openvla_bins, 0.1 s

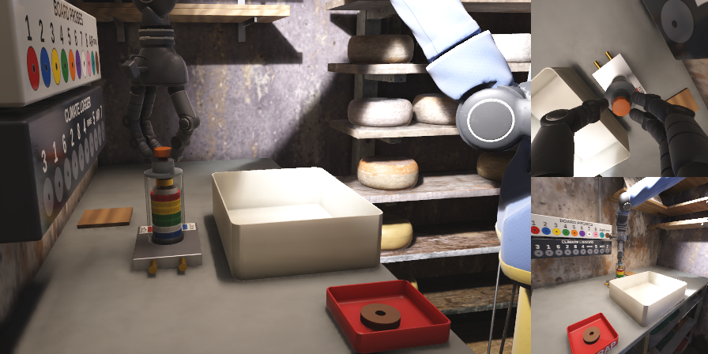R -185 -53 880, 1 97 25, -88 -11 47, 34, tips 0 -29 176, 15 28 178, -15 28 178. Base. Camera 1222, -1 -97 -24

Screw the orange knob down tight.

128 128 128 128 128 128 58 128 128 128 128 128 128 128 128 128 128 128 128
